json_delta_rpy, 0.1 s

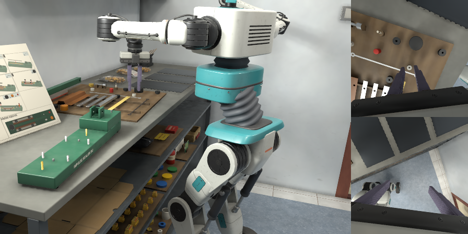R 359 -400 198, 0 0 -100, -13 -99 0, 128. L 478 105 46, 0 0 -100, -59 -81 0, 30. Base. Camera -695 1215 428, 61 -73 -30, -76 -65 5

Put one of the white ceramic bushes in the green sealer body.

{"left": {"position": {"x": 0.0, "y": -0.2, "z": -2.6}}}
